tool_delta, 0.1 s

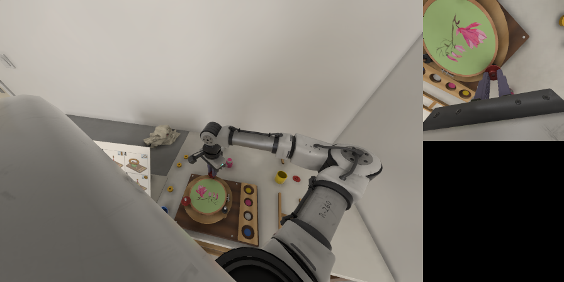R 4 536 374, 1 100 0, -65 1 76, 17. Base. Camera 648, 0 68 73, 100 0 0

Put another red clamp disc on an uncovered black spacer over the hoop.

R500500503500500500483 B500500500
